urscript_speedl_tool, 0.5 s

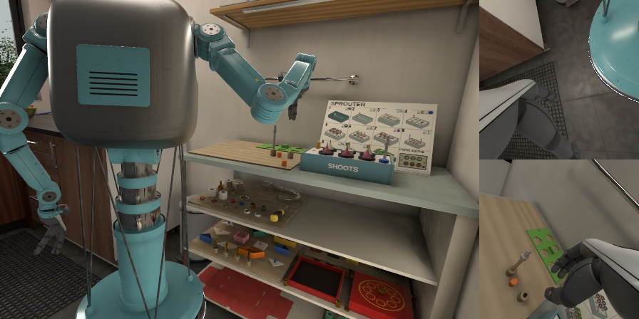R 226 56 1061, 0 100 0, 10 0 100, 27, tips 15 26 124, 24 68 126, 7 68 125. L -677 563 812, -12 83 -55, 8 -54 -84, 96, tips 15 12 123, 21 -106 124, 4 -106 125. Base. Camera 1007, 1 23 97, 100 -4 0

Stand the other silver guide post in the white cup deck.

speedl(in_tool([0.120, 0.073, 0.001, 0.00, -0.01, -0.40]), a=5) # right
rq_move(183) # right
set_thumb([0.000, 0.000, 0.000]) # right
set_index([0.000, 0.000, 0.000]) # right
set_middle([0.000, 0.000, 0.000]) # right
speedl(in_tool([0.000, 0.000, 0.000, 0.00, 0.00, 0.00]), a=5) # left
rq_move(0) # left
set_thumb([0.000, 0.000, 0.000]) # left
set_index([0.000, 0.000, 0.000]) # left
set_middle([0.000, 0.000, 0.000]) # left
set_base([0.000, 0.000, 0.000])
